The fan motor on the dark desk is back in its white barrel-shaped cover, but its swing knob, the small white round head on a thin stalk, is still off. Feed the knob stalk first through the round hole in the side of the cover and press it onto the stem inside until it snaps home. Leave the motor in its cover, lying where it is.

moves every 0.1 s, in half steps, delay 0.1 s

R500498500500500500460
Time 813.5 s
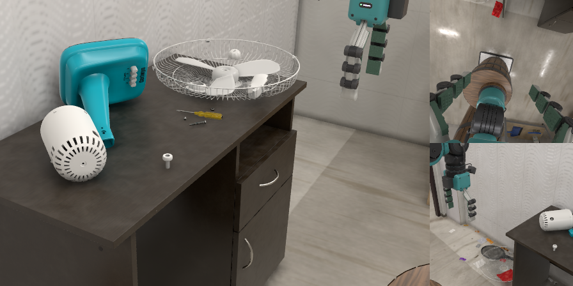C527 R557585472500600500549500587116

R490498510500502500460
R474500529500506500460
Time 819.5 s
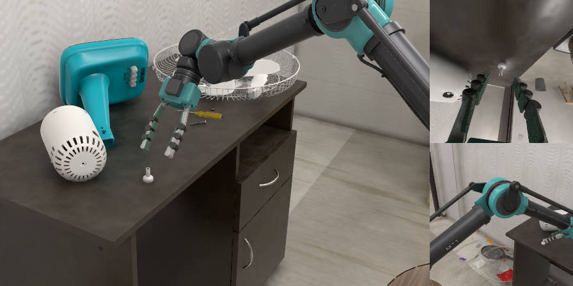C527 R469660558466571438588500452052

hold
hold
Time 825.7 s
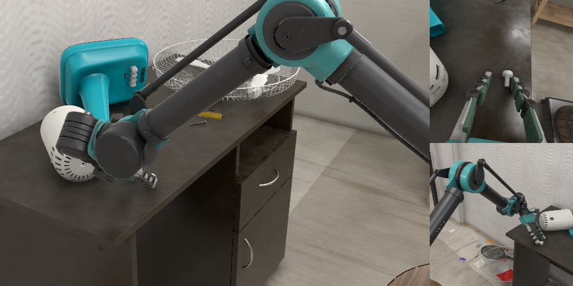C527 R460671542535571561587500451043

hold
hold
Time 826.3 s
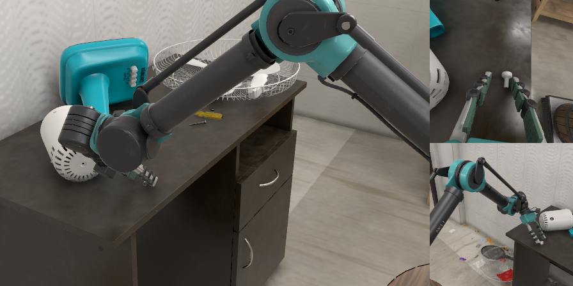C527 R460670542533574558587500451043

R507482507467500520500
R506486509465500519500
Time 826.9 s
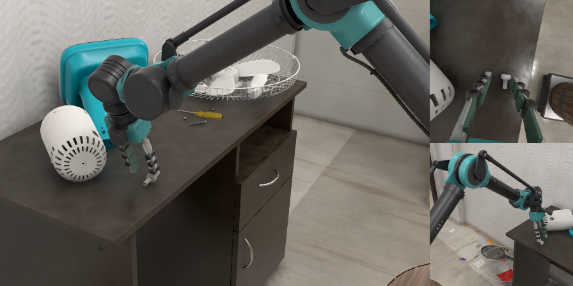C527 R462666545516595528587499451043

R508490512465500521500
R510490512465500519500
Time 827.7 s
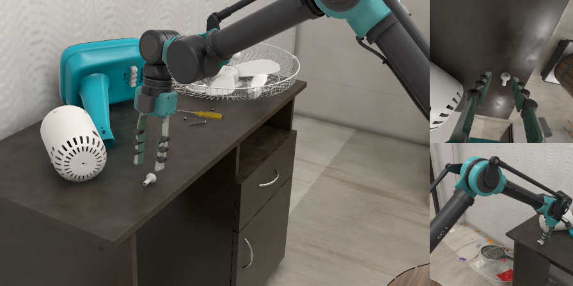C527 R465663551488597478587500451043

R509494514467500520500
R510496512465500519500
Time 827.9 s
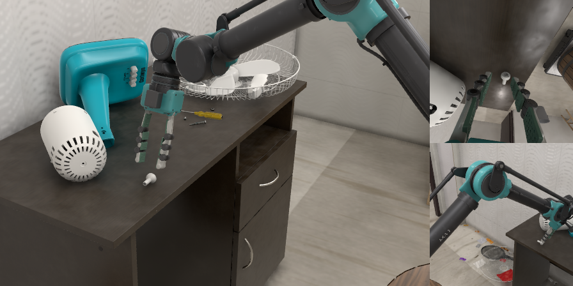C527 R465663552481592466587500451043

R510498512465500519500
R508500510468500518500
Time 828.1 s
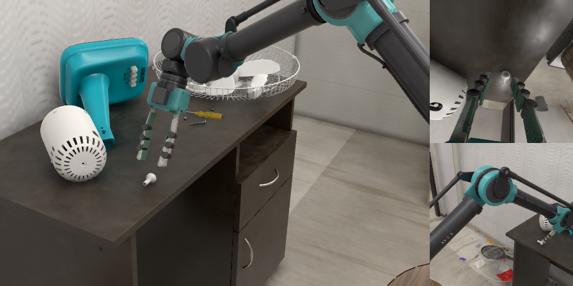C527 R466663554474586455587500451043

R507502506472500515500
R504504503480500510500
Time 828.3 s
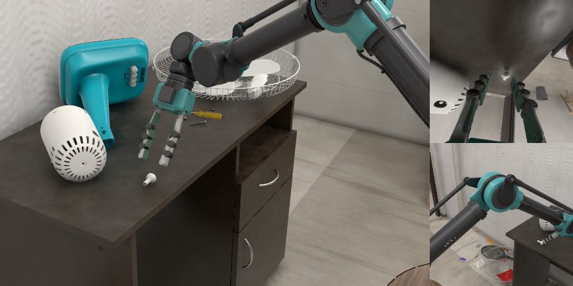C527 R467663555468576443587500451043

R502500500489500506500
R500498498
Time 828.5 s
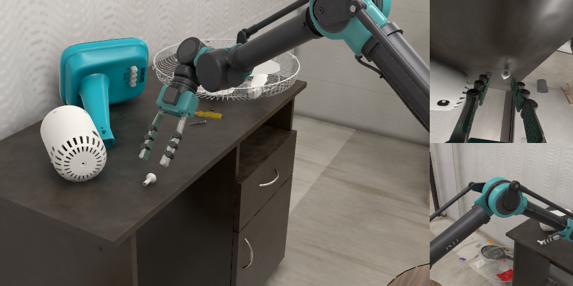C527 R468664556466572439587500451044

hold
hold
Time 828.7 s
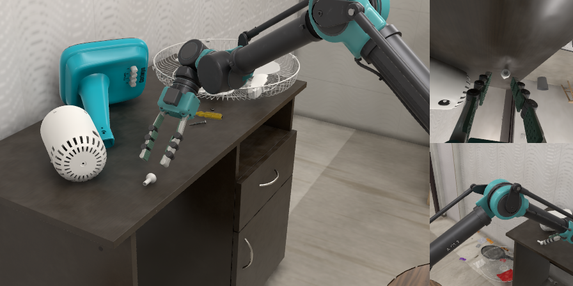C527 R468664556465570438587500451043

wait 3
R497494495
hold
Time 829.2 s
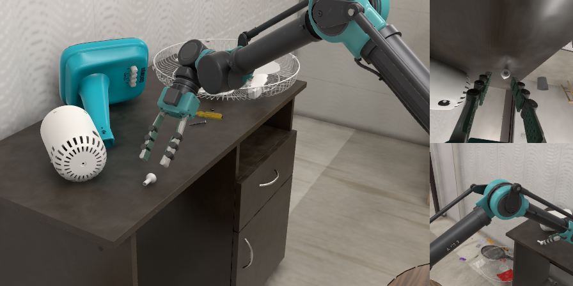C527 R468664556465570438587500451043

R499496496
hold
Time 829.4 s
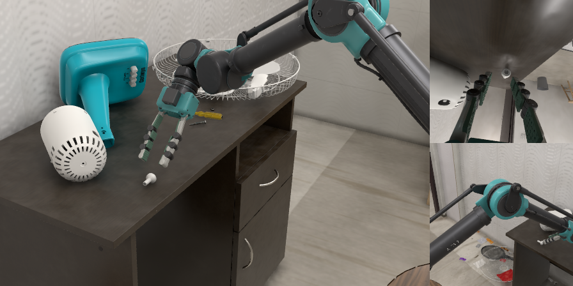C527 R467664556465570438587500451043

hold
R503504486500494500500
R503512474500490500500
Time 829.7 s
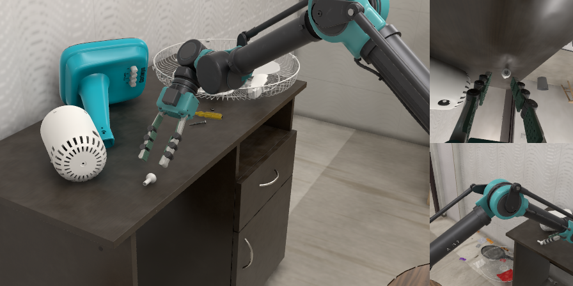C527 R467664555465570438587500451043

R500518469502488500500
R497518473502490500500
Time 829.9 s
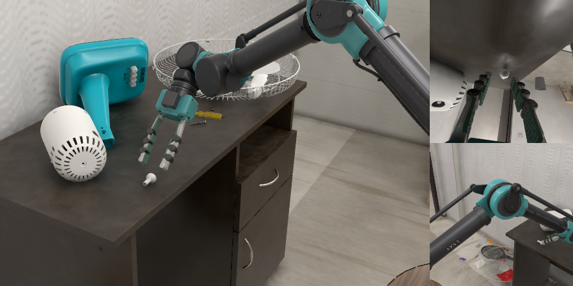C527 R467666553467570437589500454043

R496516479
R495512483
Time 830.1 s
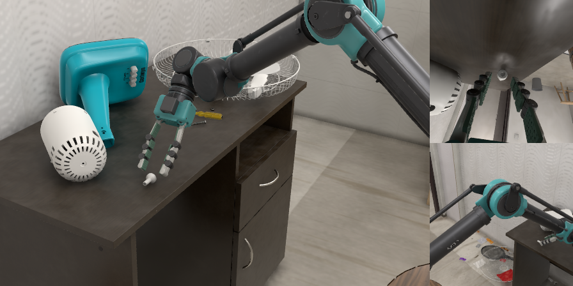C527 R467668550470571436590500457043

R497508487
R498504491
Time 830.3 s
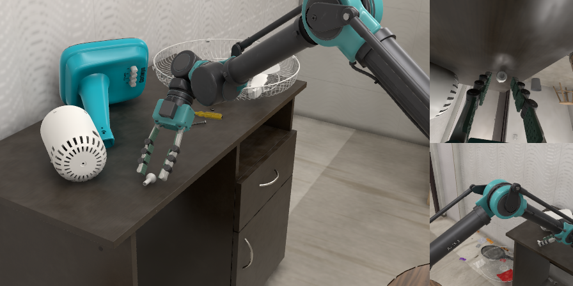C527 R467670549470571436591500458043

hold
hold
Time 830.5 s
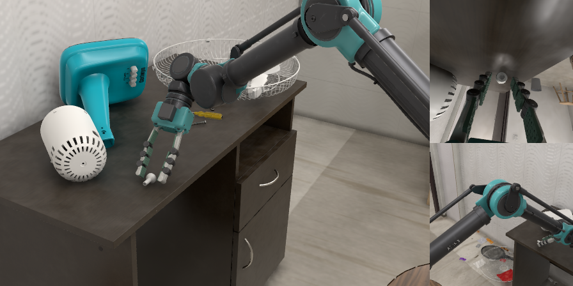C527 R466671548470571436591500458044

R500496498500500500460
R500496498500500500460
R500496498500500500460
hold
